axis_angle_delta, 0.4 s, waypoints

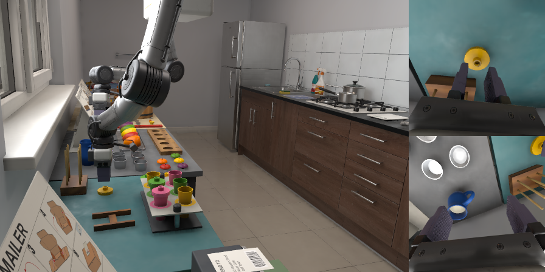R 244 -183 985, 1 15 -99, 18 97 15, 94. L 247 66 841, 0 0 -100, 9 100 0, 30. Base. Camera 265 1199 1262, -30 -92 -24, -95 30 4

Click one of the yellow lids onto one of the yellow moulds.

left position: -0.2 0.0 -3.6; rotation: -0.25 -0.53 -0.81 0.3; gripper: 2.2
base: 0.0 0.0 0.0
